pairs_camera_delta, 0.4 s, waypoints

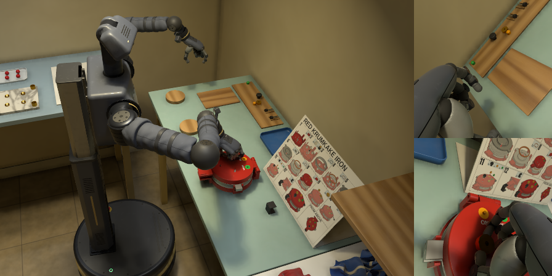R 95 86 1756, -4 75 67, 96 20 -17, 12, tips 18 28 106, 17 65 108, 6 45 63, -10 42 56, -22 42 51. L -56 -381 2120, -4 75 66, -100 0 -5, 42, tips 15 -7 118, 15 -86 120, 7 -43 74, -10 -40 66, -21 -39 59. Base. Camera 1295, 4 -75 -66

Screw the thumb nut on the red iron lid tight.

R: position x=-1 y=+0 z=+0 rotation rx=-2.0 ry=+34.8 rz=+30.7 grip=-12 thumb thumb_x=+0 thumb_y=+5 thumb_z=-2 index index_x=+1 index_y=-6 index_z=-2 middle middle_x=+0 middle_y=+0 middle_z=+0 ring ring_x=-1 ring_y=+0 ring_z=+1 little little_x=+0 little_y=+0 little_z=+0 | L: position x=+0 y=+0 z=+0 grip=+1 thumb thumb_x=+0 thumb_y=+0 thumb_z=+0 middle middle_x=+0 middle_y=+0 middle_z=+0 ring ring_x=+0 ring_y=+0 ring_z=+0 little little_x=+0 little_y=+0 little_z=+0 | base forward=+0 left=+0 turn_left=+0.0
